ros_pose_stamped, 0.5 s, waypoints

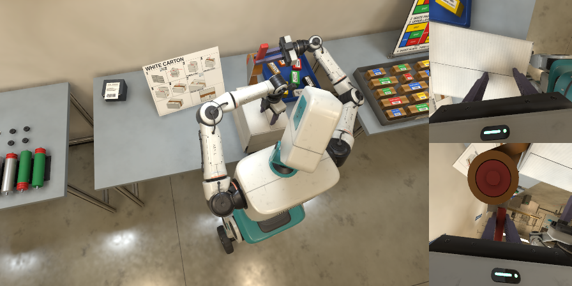R 581 -177 391, 22 95 -21, -97 19 -17, 22. L 363 -151 235, 2 -8 -100, -99 -14 0, 70. Base. Camera -105 342 1264, 38 -18 -91, -39 -92 1
right_pose: {position: {x: 0.5810, y: -0.1771, z: 0.3908}, orientation: {x: -0.533, y: 0.565, z: 0.347, w: 0.526}}
right_gripper: {position: 0.0222}
left_pose: {position: {x: 0.3629, y: -0.1506, z: 0.2351}, orientation: {x: 0.753, y: -0.657, z: 0.032, w: 0.025}}
left_gripper: {position: 0.0704}
base: {forward: 0.0000, left: 0.0000, turn_left: 0.000}

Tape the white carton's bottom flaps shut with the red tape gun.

right_pose: {position: {x: 0.5726, y: -0.1750, z: 0.4184}, orientation: {x: -0.527, y: 0.569, z: 0.357, w: 0.520}}
right_gripper: {position: 0.0001}
left_pose: {position: {x: 0.3638, y: -0.1510, z: 0.2281}, orientation: {x: 0.752, y: -0.658, z: 0.034, w: 0.026}}
